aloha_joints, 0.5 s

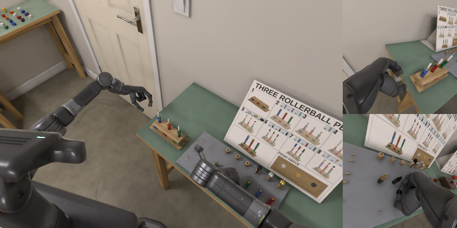R joints 51 64 -71 130 31 -105 118, 372 -328 -2, -1 0 -100, 54 -84 0, 4, tips 18 32 107, 19 59 108, 6 43 68, -10 40 60, -21 40 55. L joints 67 24 -54 51 104 -65 -11, 614 89 59, -37 -56 -74, -84 54 1, 30, tips 15 -25 124, 23 -69 125, 6 -69 125, -10 -40 66, -21 -39 60. Torso joints 244. Base. Camera 17 -259 868, 57 21 -79, 29 -96 -5
[1.175, 0.425, -0.941, 0.890, 1.811, -1.126, -0.192, 0.31, 0.015, -0.025, 0.124, 0.023, -0.069, 0.125, 0.006, -0.069, 0.125, -0.010, -0.040, 0.066, -0.021, -0.039, 0.060, 0.893, 1.118, -1.235, 2.270, 0.539, -1.832, 2.057, 0.04, 0.018, 0.032, 0.107, 0.019, 0.059, 0.108, 0.006, 0.043, 0.068, -0.010, 0.040, 0.060, -0.021, 0.040, 0.055, 0.244, 0.000, 0.000, 0.000]

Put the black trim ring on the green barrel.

[1.175, 0.425, -0.941, 0.892, 1.811, -1.126, -0.191, 0.31, 0.015, -0.024, 0.124, 0.023, -0.069, 0.125, 0.006, -0.070, 0.125, -0.010, -0.040, 0.067, -0.022, -0.039, 0.060, 0.931, 1.132, -1.189, 2.313, 0.601, -1.884, 2.036, 0.01, 0.017, 0.033, 0.106, 0.019, 0.055, 0.107, 0.006, 0.044, 0.067, -0.010, 0.042, 0.059, -0.021, 0.041, 0.054, 0.244, 0.000, 0.000, 0.000]
